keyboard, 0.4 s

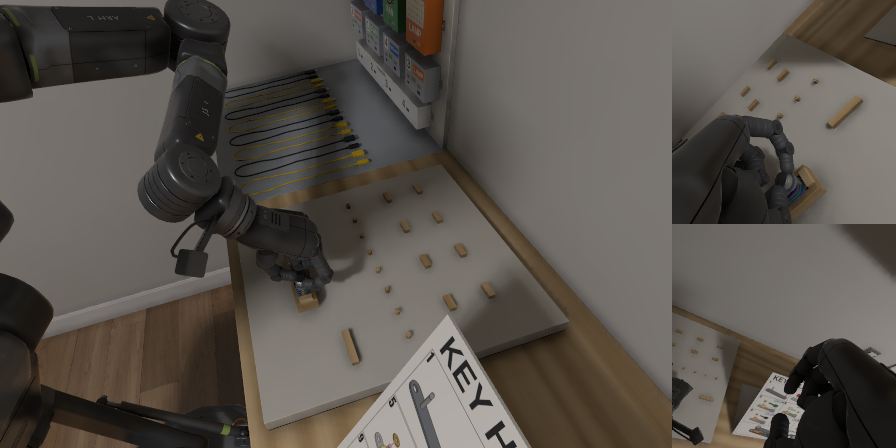R -176 -30 249, 0 100 0, 100 0 1, 11, tips 18 29 106, 17 65 108, 6 44 74, -10 40 66, -21 39 60. L -105 465 354, 0 100 0, -99 0 -10, 0, tips 10 -36 106, 26 -57 108, 7 -45 70, -9 -41 63, -22 -40 57. Base. Camera 533, -8 70 71, 99 12 0

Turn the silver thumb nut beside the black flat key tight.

L> z6 thumb 3 7 1 index -2 -9 1
